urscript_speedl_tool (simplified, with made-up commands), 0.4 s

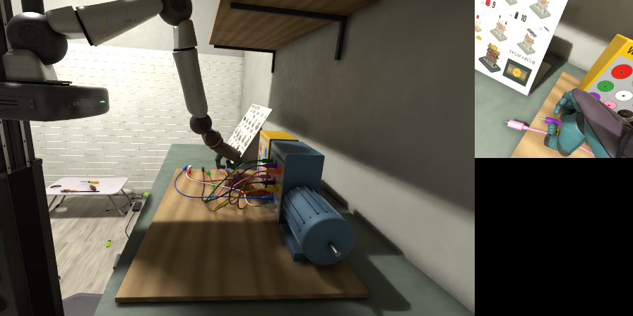R -20 310 954, -5 95 29, 98 0 17, 9, tips 18 30 106, 18 64 108, 7 44 74, -10 40 66, -21 39 59. Base. Camera 1154, 2 26 97, 100 -6 0

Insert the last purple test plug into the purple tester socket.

speedl(in_tool([-0.010, 0.001, 0.031, 0.00, 0.02, 0.00]), a=5)
rq_move(231)
set_thumb([0.000, 0.000, 0.000])
set_index([0.000, 0.000, 0.000])
set_middle([0.000, 0.000, 0.000])
set_ring([0.000, 0.000, 0.000])
set_little([0.000, 0.000, 0.000])
set_base([0.000, 0.000, 0.000])
